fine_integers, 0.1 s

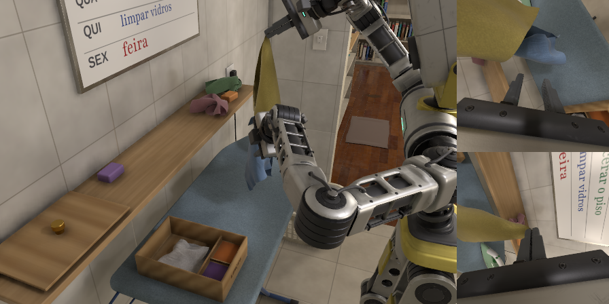R 472 -58 1429, 84 -8 -53, 53 -1 85, 1. L 470 65 1150, 45 -56 -70, -39 58 -71, 35. Base. Camera 236 941 1653, 30 -81 -50, -94 -33 -2
47164,-5842,142889,16362,15502,8208,122,47005,6528,114966,-8092,25364,-10480,3470,0,0,0

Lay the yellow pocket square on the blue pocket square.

47134,-5851,142927,16364,15492,8214,0,46241,7377,115762,-7752,25375,-10449,3470,0,0,0
